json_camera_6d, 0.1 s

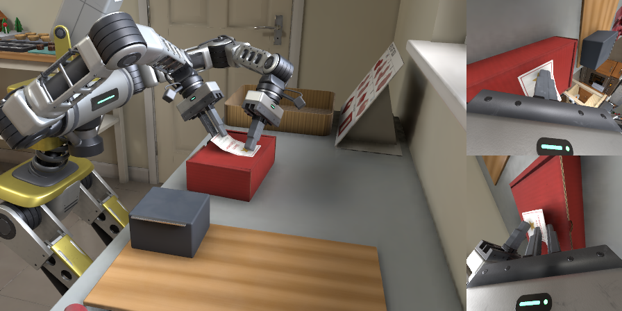R -35 -53 1050, 51 86 -7, -74 47 48, 12. L 42 -25 1026, -34 93 -15, -55 -33 -77, 0. Base. Camera 480, 2 -92 -40
{"right": {"position": [-0.035, -0.053, 1.050], "rotation": [-0.445, 0.195, -0.874, -0.738, 0.473, 0.482], "gripper": 0.012}, "left": {"position": [0.042, -0.025, 1.026], "rotation": [0.765, 0.184, -0.618, -0.545, -0.326, -0.772], "gripper": 0.000}, "base": [0.000, 0.000, 0.000]}

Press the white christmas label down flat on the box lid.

{"right": {"position": [-0.045, -0.056, 1.053], "rotation": [-0.444, 0.195, -0.874, -0.739, 0.472, 0.481], "gripper": 0.012}, "left": {"position": [0.043, -0.021, 1.028], "rotation": [0.766, 0.182, -0.616, -0.546, -0.320, -0.774], "gripper": 0.000}, "base": [0.000, 0.000, 0.000]}
